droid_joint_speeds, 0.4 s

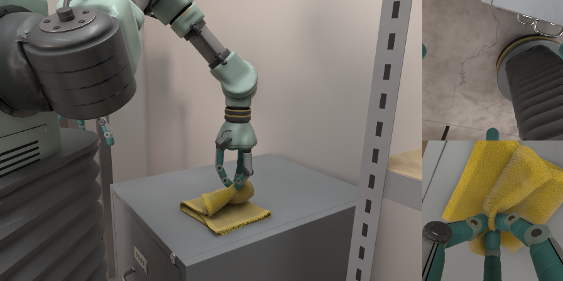R joints 118 -12 142 108 55 50 47, 455 -334 85, -2 1 -100, 68 73 0, 4, tips 0 -12 146, 8 4 148, -8 4 148. L joints 99 24 -97 103 -115 102 -44, 475 76 160, 0 0 -100, 0 -100 0, 142, tips 0 82 147, 71 -41 147, -71 -41 147. Torso joints 259. Camera -316 -441 394, 94 20 -26, 21 -98 1

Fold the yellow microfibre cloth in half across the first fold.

[0.00, 0.00, 0.02, 0.00, 0.00, -0.04, 0.02, 0.67, 0.000, 0.000, 0.000, 0.000, 0.000, 0.000, 0.000, 0.000, 0.000, 0.00, 0.00, 0.00, 0.00, 0.00, 0.00, 0.00, 0.00, 0.000, 0.000, 0.000, 0.000, 0.000, 0.000, 0.000, 0.000, 0.000, 0.002]
